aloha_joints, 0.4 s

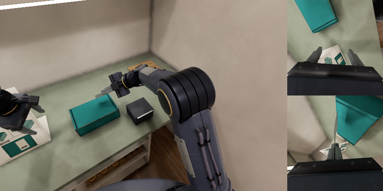R joints -47 49 -38 83 79 60 18, 523 158 1057, 9 86 -50, -61 -35 -71, 0. L joints -9 -8 -27 104 -20 66 -105, 361 396 1068, 21 0 -98, -98 0 -21, 80. Torso joints 491. Base. Head -4 46. Camera 52 -4 1505, 69 -5 -72, -7 -100 0
[-0.156, -0.132, -0.467, 1.812, -0.345, 1.146, -1.834, 0.73, -0.827, 0.854, -0.656, 1.444, 1.381, 1.054, 0.313, 0.00, 0.491, 0.000, 0.000, 0.000, -0.068, 0.803]

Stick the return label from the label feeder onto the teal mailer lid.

[-0.157, -0.133, -0.465, 1.813, -0.345, 1.147, -1.832, 0.73, -0.838, 1.004, -0.628, 1.219, 1.397, 1.020, 0.456, 0.00, 0.490, 0.000, 0.000, 0.000, -0.069, 0.803]
